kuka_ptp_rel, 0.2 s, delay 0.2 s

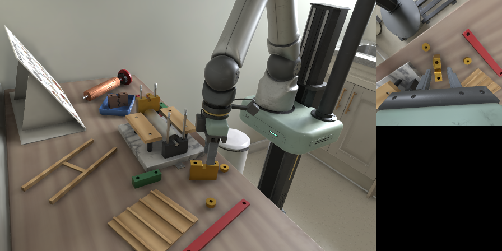R joints -13 27 13 111 -9 42 58, 477 187 85, 0 0 -100, 46 89 0, 40. Torso joints 499. Base. Camera 851 637 506, -48 -72 -50, -86 51 8

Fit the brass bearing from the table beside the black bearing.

; hold
